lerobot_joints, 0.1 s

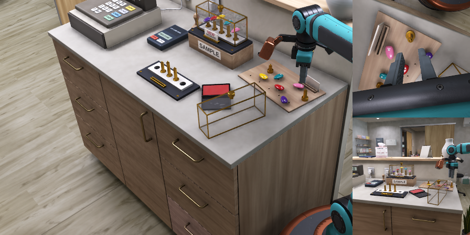R joints -8 -21 118 0 83 -52, 437 55 968, 0 1 -100, -87 50 0, 26. Base. Camera -875 661 1971, 77 -8 -63, -19 -98 -10
{"j1.pos": -8.1, "j2.pos": -21.0, "j3.pos": 117.7, "j4.pos": 0.5, "j5.pos": 83.1, "j6.pos": -52.1, "grip.pos": 24, "forward.pos": 0.0, "left.pos": 0.0, "turn_left.pos": 0.0}

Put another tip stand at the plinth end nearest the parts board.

{"j1.pos": -6.9, "j2.pos": -21.6, "j3.pos": 120.8, "j4.pos": 0.1, "j5.pos": 80.8, "j6.pos": -53.2, "grip.pos": 24, "forward.pos": 0.1, "left.pos": 0.2, "turn_left.pos": 0.0}
